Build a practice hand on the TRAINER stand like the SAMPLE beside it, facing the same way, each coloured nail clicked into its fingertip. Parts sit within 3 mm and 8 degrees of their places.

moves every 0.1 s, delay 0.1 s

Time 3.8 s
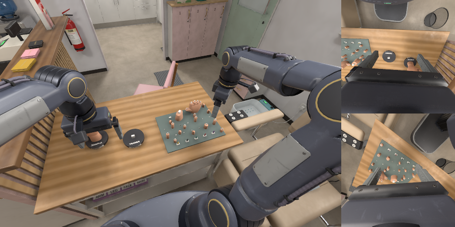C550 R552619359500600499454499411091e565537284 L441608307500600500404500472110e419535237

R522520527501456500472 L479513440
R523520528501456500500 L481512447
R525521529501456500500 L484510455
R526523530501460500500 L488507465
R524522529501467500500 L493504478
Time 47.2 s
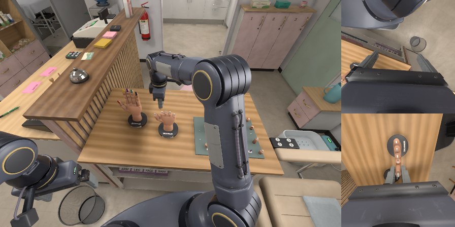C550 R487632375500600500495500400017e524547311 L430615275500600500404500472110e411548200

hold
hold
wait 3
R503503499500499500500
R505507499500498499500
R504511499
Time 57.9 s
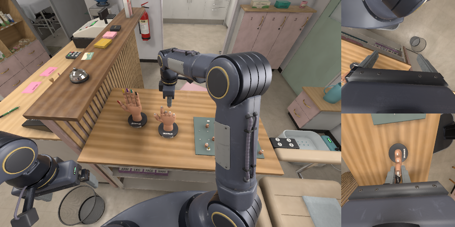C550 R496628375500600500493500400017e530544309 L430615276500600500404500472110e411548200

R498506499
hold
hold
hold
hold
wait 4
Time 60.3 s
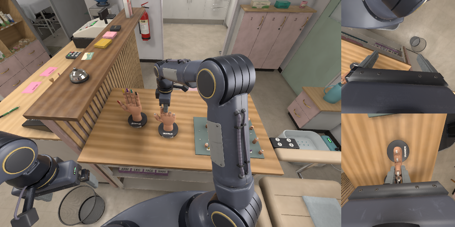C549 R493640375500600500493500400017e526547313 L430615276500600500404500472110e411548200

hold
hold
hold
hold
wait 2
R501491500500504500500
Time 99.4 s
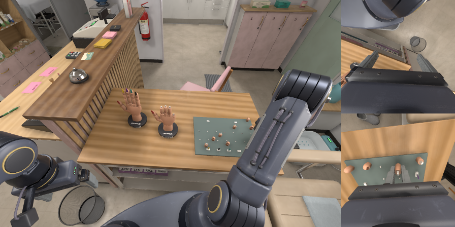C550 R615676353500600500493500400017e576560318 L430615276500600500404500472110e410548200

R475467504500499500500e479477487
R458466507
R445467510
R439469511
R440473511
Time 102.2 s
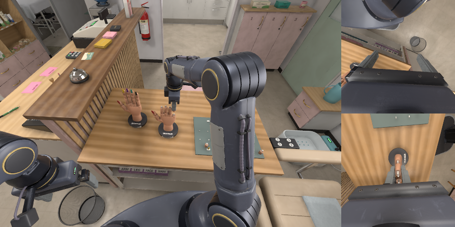C550 R503635374500600500496500400017e528544307 L430615276500600500404500472110e411548200

hold
hold
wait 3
R500505499500499500500
R500511499
R500516500
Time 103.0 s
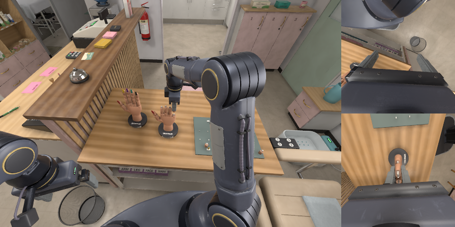C549 R503637374500600500497500400017e528544308 L430615276500600500404500472110e411548200

R500518500
R501515499
R501511498
R501505499
hold
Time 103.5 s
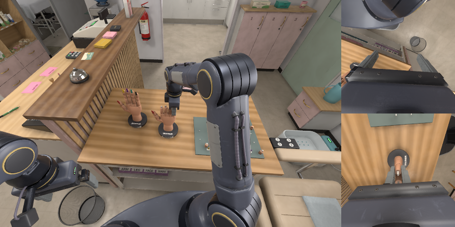C550 R503645374500600500497500400017e526546311 L430615276500600500404500472110e411548200

R501501499
hold
R501501499500500500513
hold
hold
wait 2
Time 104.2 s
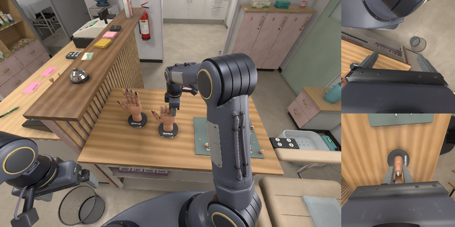C550 R503645374500600500497500400030e526546311 L430615276500600500404500472110e411548200

hold
R500491499
R501481499500502500500
R506468496500508500500
R513462492500516500500
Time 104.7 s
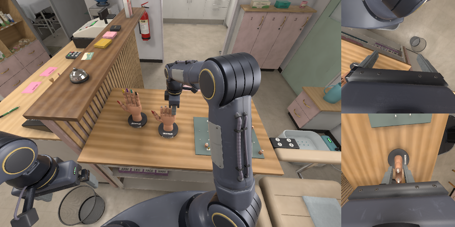C550 R503640374500600500494500400030e527545309 L430615275500600500404500472110e411548200

R526473483500522500500
R538494476500526500500e518486475
R546515472500533500500
R548531470500539500500
R546540471500540500500
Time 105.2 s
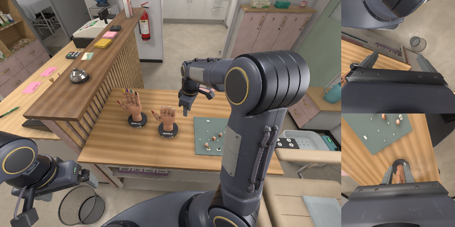C549 R521636364500600501447500415030e536538298 L430615276500600500404500472110e411548201

R544545472499539500500
R542548473499537500500
R537548476500533500500
R531546480500526499500
R523539485500516499500e496514527
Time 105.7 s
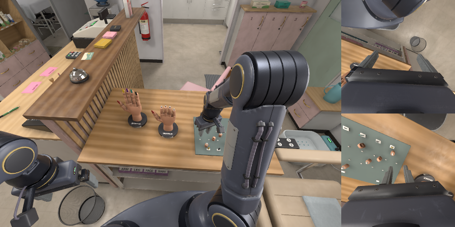C549 R542661350499600500406500467030e538539301 L430615276500600500404500472110e411548200

R513527492500507500500e498511521
R505517496
R501508499
hold
R500499499
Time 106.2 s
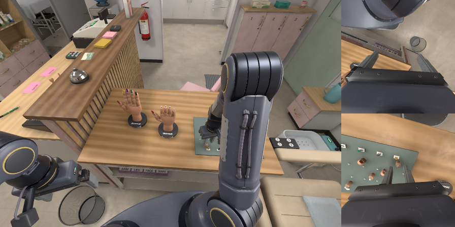C550 R547672347500600500403500476030e537544311 L430615276500600500404500472110e411548200

R500499499
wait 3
R500500500
hold
hold
R500499499
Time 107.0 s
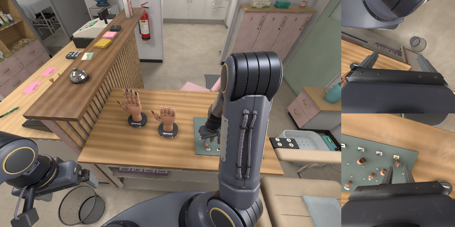C550 R547672347500600500403500476030e537545311 L430615276500600500404500472110e411548200

hold
R500502499
R500507499500499500500
R501513499500498500500
R501520499500498500500
R500520499500498500500
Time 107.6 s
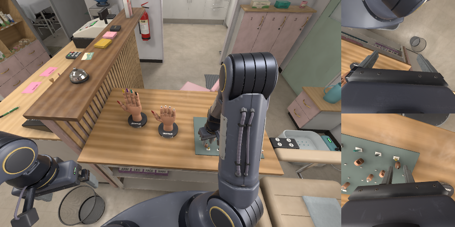C549 R547676347500600500403500474030e538546313 L430615276500600500404500472110e411548200

R500514499
R500508499
hold
hold
hold
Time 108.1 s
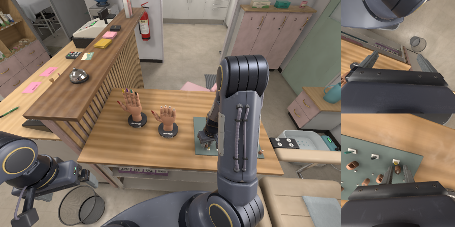C550 R547682347500600500404500473030e538551319 L430615276500600500404500472110e411548200

R500499500500500500470
hold
hold
hold
hold
hold
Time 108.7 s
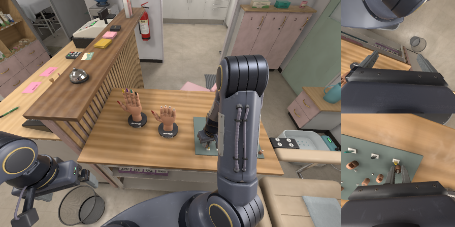C550 R547682347500600500404500473016e538551319 L430615276500600500404500472110e411548200

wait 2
R500492499501499500500
R498483500501497500500
R489470504500492500500
R479461510500486500500
R469455515500479500500
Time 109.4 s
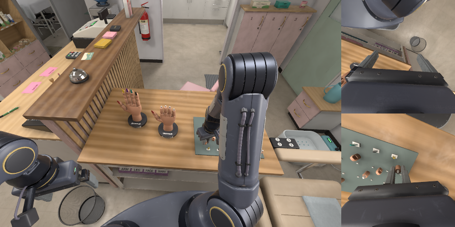C550 R544673349500600500406500465016e537546313 L430615276500600500404500472110e411548200

R462454517500474500500
R459455518500472500500
R457456519500469500500
R456457520500468500500e492497492
R455458521500468500500e489500498
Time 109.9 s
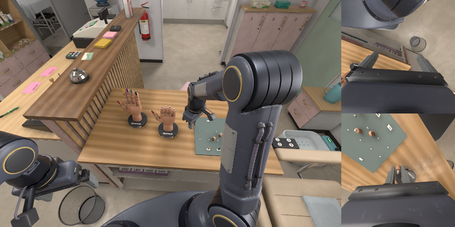C549 R523649358500600500436500424016e535539300 L430615276500600500404500472110e411548201

R454461521500470500500e489503504
R453461522500471500500
R454464521500475500500
R456469520500479500500
R462478517500486500500
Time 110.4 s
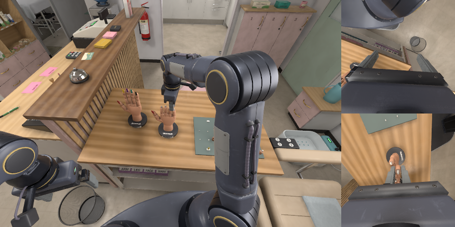C550 R498628370500600500482500402016e529541302 L430616276500600500404500472110e411548200

R471487513500493500500
R483498508
R493505503
R499505501
R501502499500500501500
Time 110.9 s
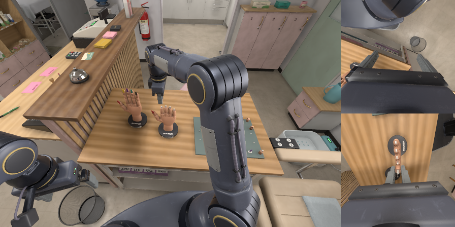C550 R487625375501600500492500400016e521546308 L430616275500600500404500472110e411548200

R501500499
hold
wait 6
R502499499
hold
hold
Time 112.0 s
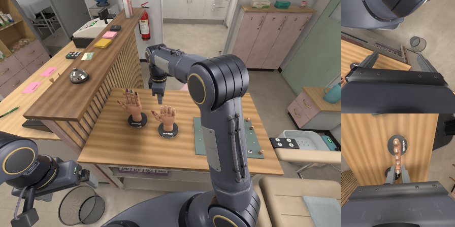C550 R487625375500600500492500400016e521546308 L430616275500600500404500472110e411548200

hold
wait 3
R500505499
R500511499
R500516500
R501517500
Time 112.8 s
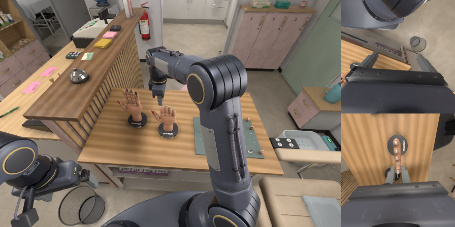C550 R487628375500600500492500400016e521546309 L430616276500600500404500472110e411548200

R501515499
R501511499
R501506499
hold
hold
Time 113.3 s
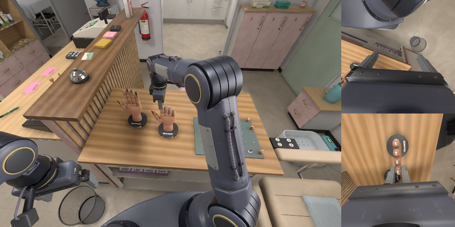C549 R487634376500600500492500400016e520547310 L430616276500600500404500472110e411548200

hold
R501501499500500500513
hold
hold
hold
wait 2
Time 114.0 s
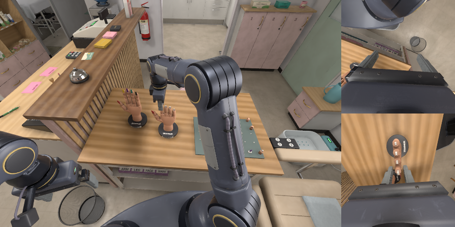C550 R487635375500600500492500400029e520548310 L430616276500600500404500472110e411548200

hold
hold
R500492499
R502484499
R510477498500503500500
R522477496500508500500e511490488
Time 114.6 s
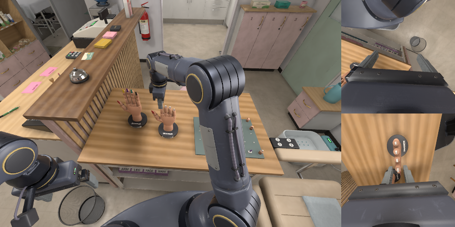C550 R487630375500600500492500400029e521547309 L430616275500600500404500472110e411548200

R539489493500513500500
R553503491500516500500
R560515491500520500500
R561522491500522500500
R560526491500524500500
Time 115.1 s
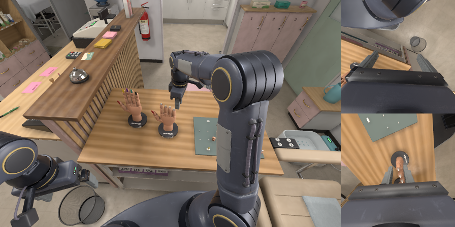C549 R511630372500600500463500407029e531541303 L430615276500600500404500472110e411548200

R558528491500524500500e514499499
R557530490500525500500
R556532491500525500500
R555533491500524500500
R555535491500522499500
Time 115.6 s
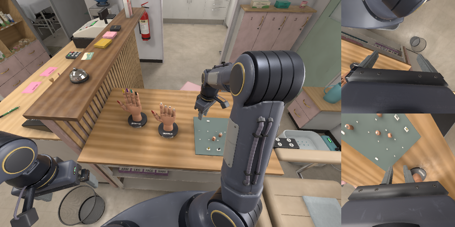C549 R542647368499600500426499432029e540541304 L430615276500600500404500472110e411548200

R552537491500520499500
R549538492500518500500
R540533494501512500500
R531529495501507500500
R517522496
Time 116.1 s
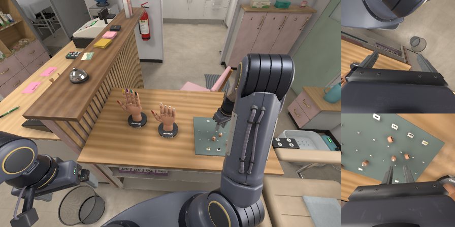C550 R567666364500600500409500458029e547547315 L430615276500600500404500472110e411548200

R507514498
R502507498
hold
hold
hold
hold
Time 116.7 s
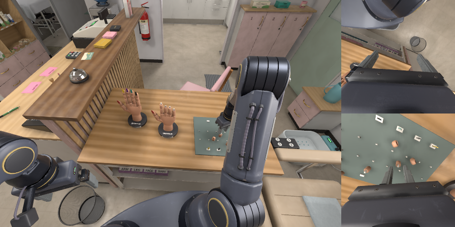C550 R570672363500600500409500459029e550551319 L430615276500600500404500472110e411548200

hold
R499499500
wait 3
R500503499500503500500
R500506499500506500500
R500508499500510499500e492506509
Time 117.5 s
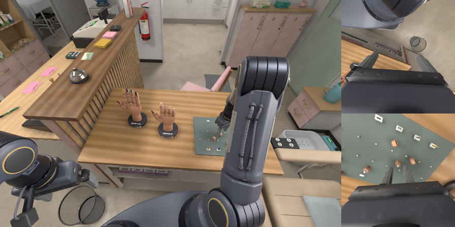C550 R570672363500600500408500461029e549551320 L430615276500600500404500472110e411548200

R500510499500512499500e492507510
R500514499500509500500e496510511
R501516499
R501514499
R500510499500500500500
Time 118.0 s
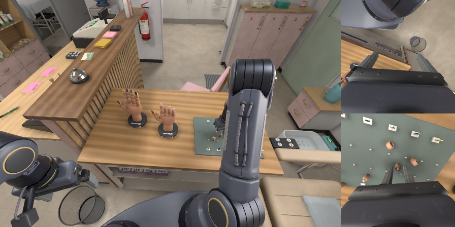C550 R570679363500600500403500475029e547556325 L430615276500600500404500472110e411548200

hold
R500501499
R500499499500500500471
R500499499
hold
hold
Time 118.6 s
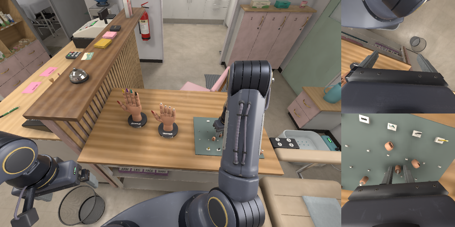C550 R570682363500600500403500475029e547558326 L430615276500600500404500472110e411548200

hold
hold
hold
hold
R498492500500499500500
R494482500500497500500
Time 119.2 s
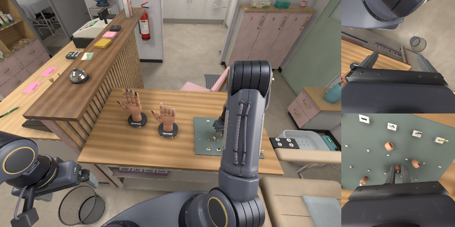C550 R570681363500600500403500475016e547558326 L430615276500600500404500472110e411548200

R480470502500491500500
R466462504500484500500
R455457506500477500500
R450456507500473500500
R447455507500470500500
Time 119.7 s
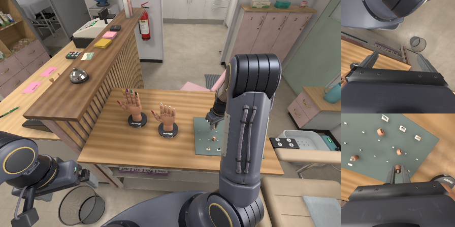C550 R554663366500600500414500450016e542548316 L430615276500600500404500472110e411548200

R446456507500468500500
R446457507500467500500e490490482
R445458508500467500500
R444459508500468500500
R445461507500470500500
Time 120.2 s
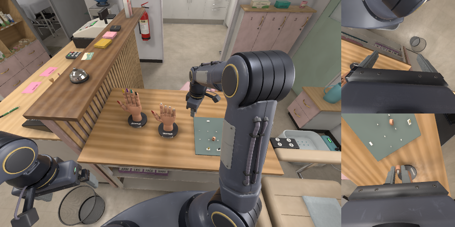C549 R525640370501600500457501410016e536541305 L430615276500600500404500472110e411548200

R445463507500473500500
R447466507500477500500
R452473507500484501500
R463483505500491501500
R477495503
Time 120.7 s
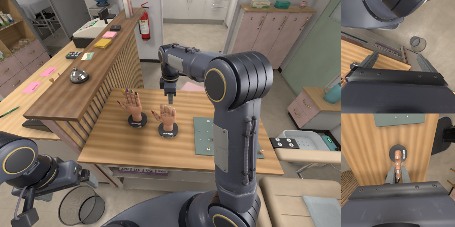C550 R497623374501600500497500400016e529542305 L430615276500600500404500472110e411548200

R488504501500499500500
hold
hold
hold
R501500499
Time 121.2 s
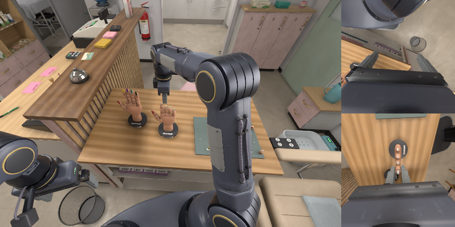C550 R492624375501600500499500400016e525544307 L430615275500600500404500472110e411548200

hold
hold
hold
R502500499
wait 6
R500505499e496501500
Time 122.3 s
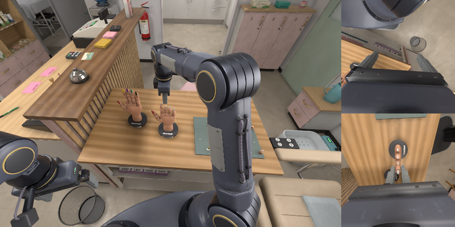C550 R492624375501600500499500400016e525544307 L430615275500600500404500472110e411548200

R500511500e495502502
R500515500e496503504
R501517500500500501500e497503504
R501515499
R501511499
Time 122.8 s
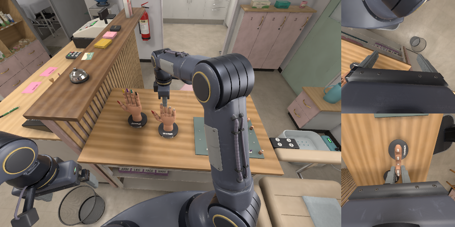C550 R492630375501600500499500400016e523545308 L430616276500600500404500472110e411548200

R501506499
hold
hold
R501502499500499500513
hold
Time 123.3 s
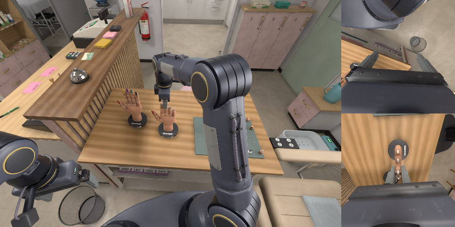C549 R492633375500600500499500400016e523546309 L430616276500600500404500472110e411548201

R501502499500500500500
hold
hold
hold
hold
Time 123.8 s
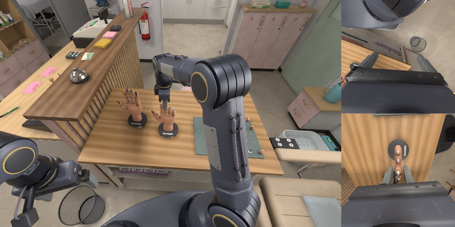C550 R492634375500600500500500400029e523546309 L430616276500600500404500472110e411548200

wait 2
R501490499
R502481499500501500500
R510471499500506500500
R521466500500512500500
R540476500500518500500
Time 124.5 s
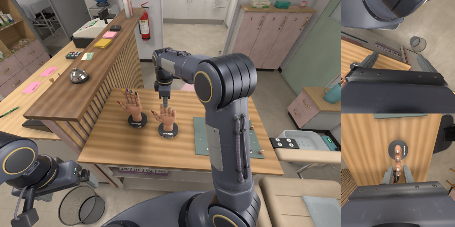C550 R494626375500600500496500400029e525544307 L430616275500600500404500472110e411548200

R557492501500522500500
R565507501500526500500
R566516501500529500500e518497497
R564522500500530500500
R563526500500532500500
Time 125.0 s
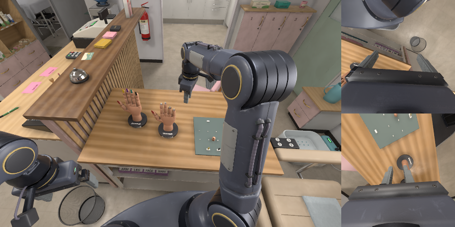C550 R522624376500600500455500411029e536540303 L430616276500600500404500472110e411548200

R562529500500533500500
R562531500500533500500
R558532500500531500500
R559534500500531499500e506515523
R557535501500529499500e507518526
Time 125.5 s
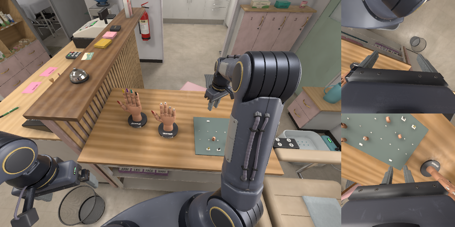C550 R555640377499600500412499452029e543543309 L430615276500600500404500472110e411548200

R557537501500528500500e512521529
R554537500501525500500e516524528
R552538500501522500500e518527527
R543535500501515500500
R534532500500508499500
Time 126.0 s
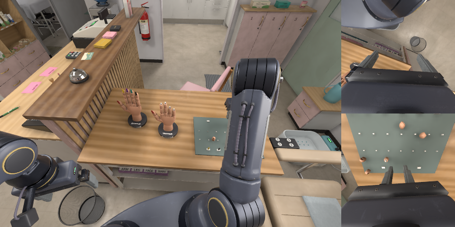C550 R584660377499600500400499500029e550556324 L430615276500600500404500472110e411548200

R520523499500503499500
R509516499
R502507499
hold
hold
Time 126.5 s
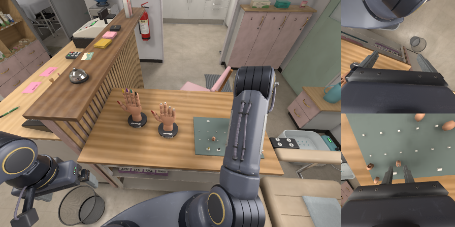C550 R595672377500600500400500508029e555564331 L430615275500600500404500472110e411548200

hold
hold
R499499499
R499498499
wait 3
R500504499500498500500
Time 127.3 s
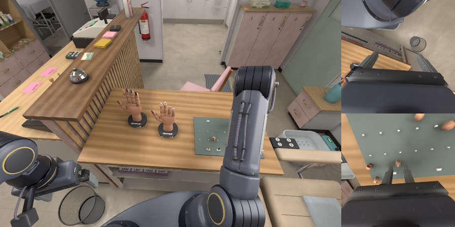C550 R594671377500600500400500507029e555564330 L430615275500600500404500472110e411548200

R500510499500496500500
R500518499500496500500
R500521499501496501500
R500517499
R500511498
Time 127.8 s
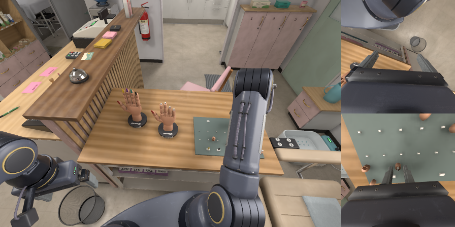C550 R594678377500600500400500502029e557567333 L430615276500600500404500472110e411548200

R499505499
hold
hold
R500499499500500499471
hold
